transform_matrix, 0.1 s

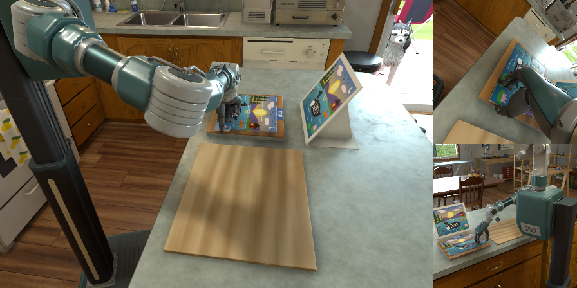R 461 -32 963, -4 -9 -100, 35 93 -9, 47, tips 15 15 124, 24 78 126, 7 78 125, -10 43 56, -22 42 51. Base. Camera 286 -835 1472, 15 80 -58, 98 -20 -2
matrix: -0.936 0.349 -0.038 0.461 0.351 0.932 -0.087 -0.032 0.005 -0.094 -0.996 0.963; gripper: 0.047; thumb: 0.015 0.015 0.124; index: 0.024 0.078 0.126; middle: 0.007 0.078 0.125; ring: -0.010 0.043 0.056; little: -0.022 0.042 0.051
base: 0.000 0.000 0.000

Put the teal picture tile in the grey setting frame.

matrix: -0.937 0.350 0.009 0.458 0.350 0.936 0.035 -0.033 0.004 0.036 -0.999 0.967; gripper: 0.050; thumb: 0.015 0.014 0.124; index: 0.024 0.079 0.126; middle: 0.007 0.079 0.125; little: -0.021 0.041 0.052
